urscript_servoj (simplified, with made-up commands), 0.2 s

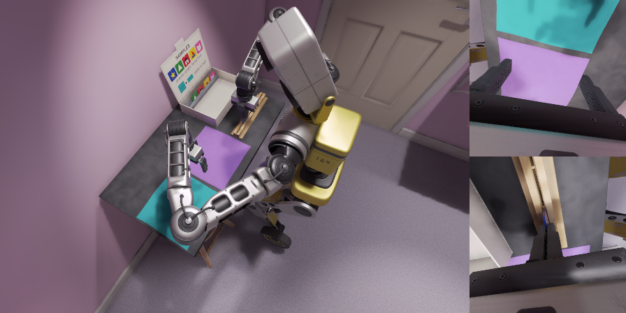R joints 108 31 -109 127 -83 74 4, 312 -82 70, 0 0 -100, -100 2 0, 2. L joints 113 66 -104 121 102 -92 -37, 363 262 139, 0 0 -100, 100 -3 0, 110. Torso joints 328. Base. Camera -10 542 933, 26 -41 -87, -88 -47 -4
right: servoj([1.8831, 0.5413, -1.8962, 2.2178, -1.4487, 1.2865, 0.0631])
right: rq_move(250)
left: servoj([1.9804, 1.1494, -1.8067, 2.1187, 1.7845, -1.6020, -0.6442])
left: rq_move(0)
set_torso([0.328])
set_base([0.000, 0.000, 0.0000])

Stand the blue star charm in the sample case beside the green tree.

right: servoj([1.9348, 0.5463, -1.8764, 2.2160, -1.3831, 1.3029, 0.0444])
right: rq_move(247)
left: servoj([1.9819, 1.1494, -1.8057, 2.1183, 1.7861, -1.6036, -0.6444])
set_base([0.000, 0.000, -0.0004])
